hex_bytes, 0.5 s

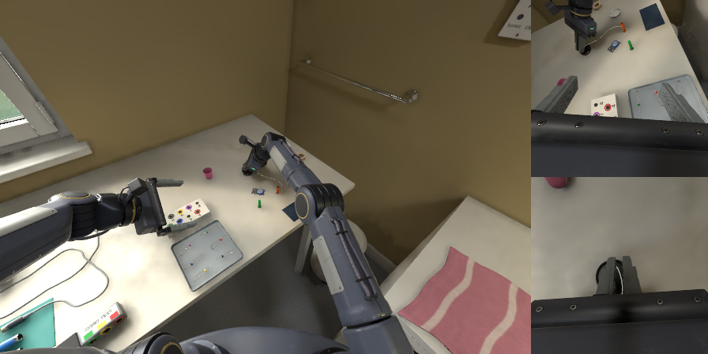R -85 609 692, -51 78 35, 26 -25 93, 8. L -214 446 360, 59 56 57, 41 40 -82, 110. Camera 1386, 0 70 72, 100 0 0

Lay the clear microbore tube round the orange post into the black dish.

83B81878E8067F9802DAB800800800800800800000
